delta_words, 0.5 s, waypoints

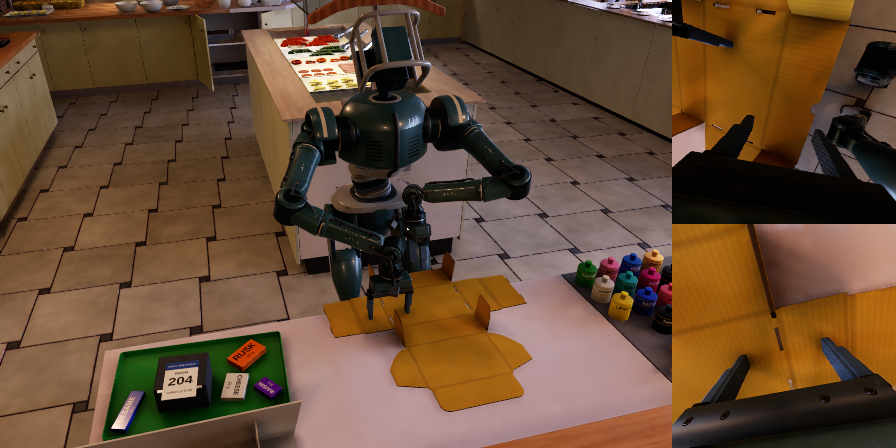R 133 1015 1250, -1 100 -1, -97 -2 -25, 99. L 237 966 1432, 9 94 -32, -24 33 91, 80. Base. Camera 1790, -1 50 87, 100 2 0

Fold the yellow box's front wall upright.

R left 1 down 8 away 1 tipleft 2 open 1 L left 1 down 62 away 6 tipnear 8 tipright 2
